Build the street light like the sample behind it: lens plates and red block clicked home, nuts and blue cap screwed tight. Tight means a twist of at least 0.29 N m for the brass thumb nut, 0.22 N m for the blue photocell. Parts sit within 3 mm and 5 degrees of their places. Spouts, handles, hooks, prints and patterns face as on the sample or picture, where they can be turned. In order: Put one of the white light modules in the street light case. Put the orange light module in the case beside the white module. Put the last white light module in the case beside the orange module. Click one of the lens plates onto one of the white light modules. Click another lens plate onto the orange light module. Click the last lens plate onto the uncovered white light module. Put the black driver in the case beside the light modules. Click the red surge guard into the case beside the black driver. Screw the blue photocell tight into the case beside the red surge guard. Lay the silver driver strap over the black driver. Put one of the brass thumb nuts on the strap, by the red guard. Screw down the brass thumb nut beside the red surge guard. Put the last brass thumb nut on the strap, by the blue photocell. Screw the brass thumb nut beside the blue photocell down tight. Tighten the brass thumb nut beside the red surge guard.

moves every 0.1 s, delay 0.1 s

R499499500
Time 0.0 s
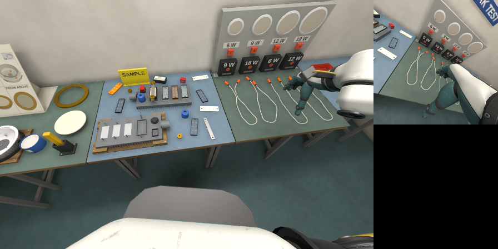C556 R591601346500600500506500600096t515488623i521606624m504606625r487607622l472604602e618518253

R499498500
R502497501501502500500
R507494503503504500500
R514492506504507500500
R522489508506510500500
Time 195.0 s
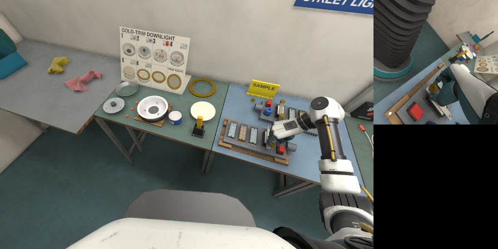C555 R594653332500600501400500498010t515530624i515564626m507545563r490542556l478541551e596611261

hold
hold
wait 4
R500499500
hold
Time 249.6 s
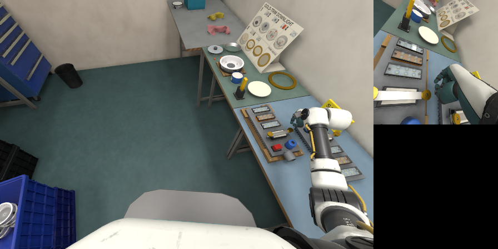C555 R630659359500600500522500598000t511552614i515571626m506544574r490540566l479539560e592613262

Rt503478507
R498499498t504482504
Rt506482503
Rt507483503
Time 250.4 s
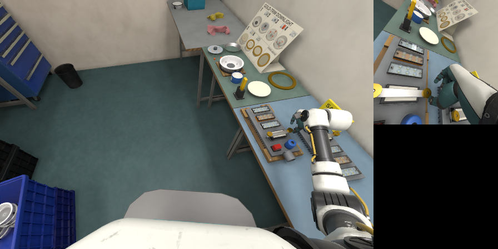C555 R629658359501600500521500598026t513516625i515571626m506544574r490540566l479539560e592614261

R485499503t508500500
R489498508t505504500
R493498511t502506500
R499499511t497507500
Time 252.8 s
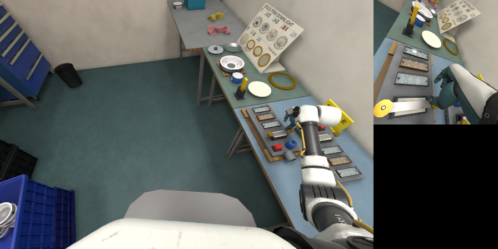C555 R625659364499600500523500597024t514518625i515571626m506544574r490540566l479539560e589614267

R521498494t479509496
R520498489t477512496
R518498486t475513496
R515498484t471513495
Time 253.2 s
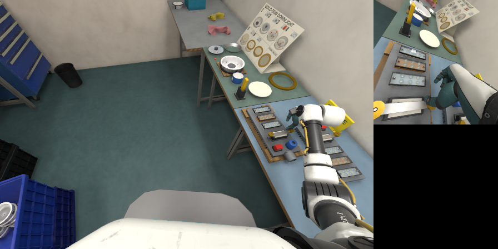C555 R628659364498600501524500597026t523516625i515571626m506544574r490540566l479539560e591613268

R511499484t469511495
R507499485t469508495
R503499487t469503496
R501498492t470499496
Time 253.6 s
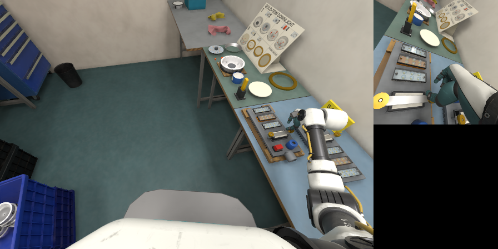C555 R628659360498600501524499597013t525529623i515571626m506544574r490540566l479539560e593614262

R500498496t471495497
R499498496t473491498
R496497491t474489498
R502497485t477488498
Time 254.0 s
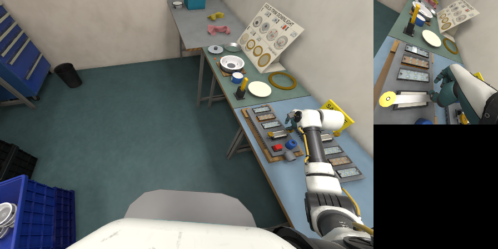C555 R624659360499600501523499597010t516533622i515571626m506544574r490540566l479539560e591615261

R512497482t480485499
R517497483t482482500
Rt482482499
Rt503496501
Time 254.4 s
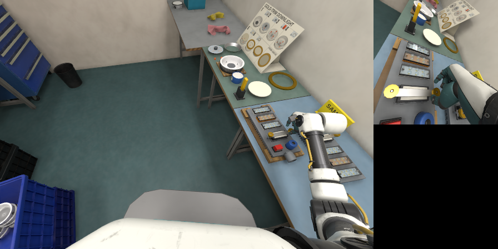C555 R626659355500600500522500597022t500521622i515571626m506544574r490540566l479539560e594615256

Rt517504503
Rt518507503
Rt513506501
R499498499
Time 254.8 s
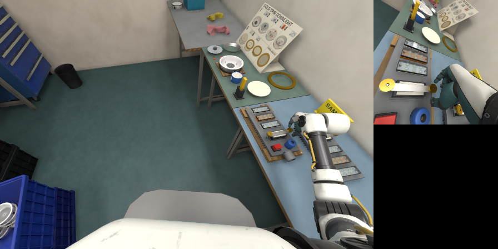C555 R626659355500600500522500598023t509519624i515571626m506544574r490540566l479539560e593615256

hold
hold
hold
R499497499
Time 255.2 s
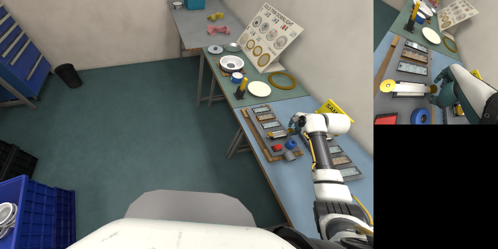C555 R626659355500600500522500598020t515522624i515571626m506544574r490540566l479539560e593615256

R498492500
R498486499
R499482500
R500482499
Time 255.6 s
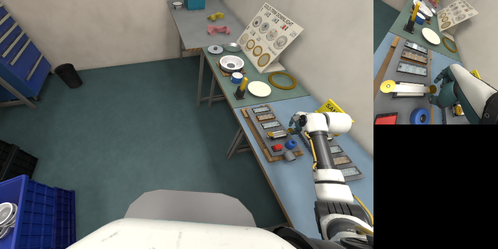C555 R626657355500600500522500598020t515522624i515571626m506544574r490540566l479539560e594614256

R499486500
R499490500
hold
hold
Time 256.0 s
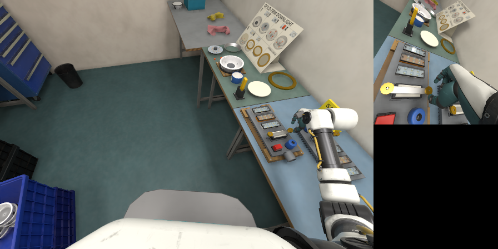C555 R626652355500600500522500598020t515522624i515571626m506544574r490540566l479539560e596613256

hold
R499498499
Rt500497501i500505501
Rt500486502i500516501
Rt500474501i500525500
Rt500471498i500526498
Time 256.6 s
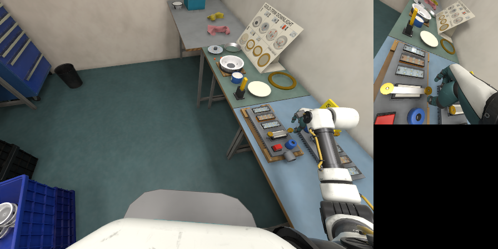C555 R626651355500600500522500598033t515514626i515582627m506544574r490540566l479539560e596613256

Rt500478497i500519497
Rt500489497
hold
hold
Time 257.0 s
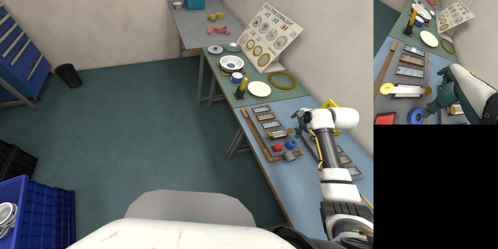C555 R626651355500600500522500598070t515488623i515604624m506544574r490540566l479539560e596613256

R499498500500496500500t500508501i500495501
R499498500500491500500t500515501i500488501
R499498499500486500500t500515498i500488500
R499499499500483500500t500513493i500493499
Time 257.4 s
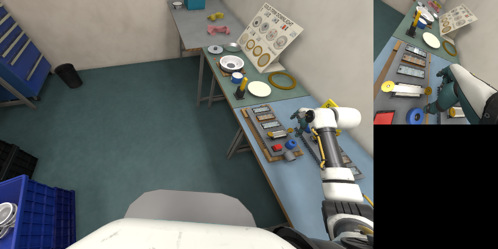C555 R626651355500600500514500599055t515499624i515594627m506544574r490540566l479539560e597612256

R499499499500482500500t501512485i500492489
R499499500500481500500t501511485i501488482
R499499500500481500500t501512489i501489484
R498500500500481500500t500505495i501491491
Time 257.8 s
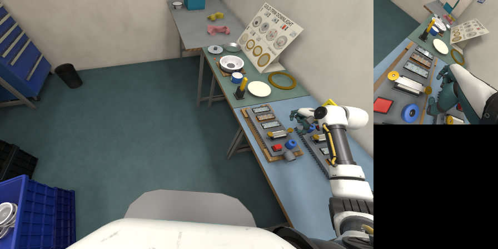C555 R626652355500600500486500599029t516516608i516578610m506544574r490540566l479539560e600608258

R498500499500482500500t500504498i500497498
R499500499500482500500i500498499
R500500499500481500500t501506499i501495499m500500499r500500499l500500499
R500501499500481500500t500502500i500497500m500500501r500500501l500501500
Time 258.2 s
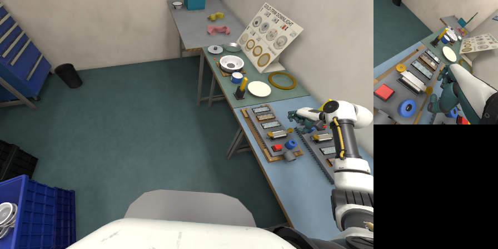C555 R626653355500600500465500594024t516520606i516574607m506544574r490540566l479539560e601606261

R499503499500481500500t500506499i501493498m500500499r500500499l500500499
R498503500500482500500t500499501i500501501m500500501r500500501l500500501
R498504500500482500500
R498505499500482500500
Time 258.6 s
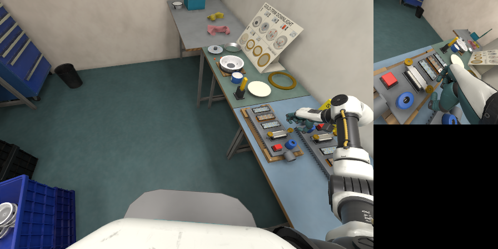C555 R626654355500600500443500582018t516524606i517570607m506544574r490540566l479539559e600603269

R499507499500484500500t500499500i500501500
R499507499500487500500
R498506499500492500500
R498504498
